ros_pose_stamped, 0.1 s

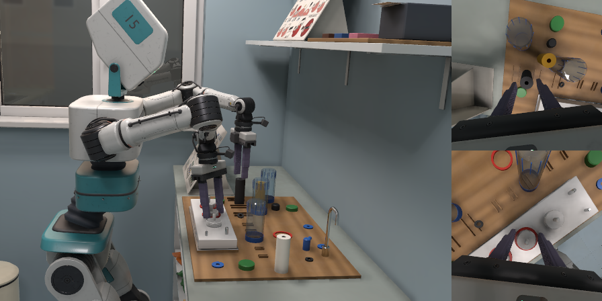R 389 -73 66, 13 -12 -98, -68 -73 0, 60. L 510 181 133, 0 0 -100, 33 -94 0, 52. Base. Camera 252 -1618 619, 11 97 -22, 99 -10 5
right_pose: {position: {x: 0.3892, y: -0.0729, z: 0.0659}, orientation: {x: 0.927, y: -0.364, z: 0.083, w: 0.032}}
right_gripper: {position: 0.0604}
left_pose: {position: {x: 0.5101, y: 0.1808, z: 0.1328}, orientation: {x: -0.986, y: -0.169, z: 0.001, w: 0.001}}
left_gripper: {position: 0.0518}
base: {forward: 0.0000, left: 0.0000, turn_left: 0.000}

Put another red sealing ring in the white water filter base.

right_pose: {position: {x: 0.3883, y: -0.0728, z: 0.0639}, orientation: {x: 0.927, y: -0.364, z: 0.082, w: 0.032}}
right_gripper: {position: 0.0734}
left_pose: {position: {x: 0.5102, y: 0.1808, z: 0.1329}, orientation: {x: -0.986, y: -0.169, z: 0.001, w: 0.001}}
base: {forward: -0.0003, left: 0.0000, turn_left: 0.000}
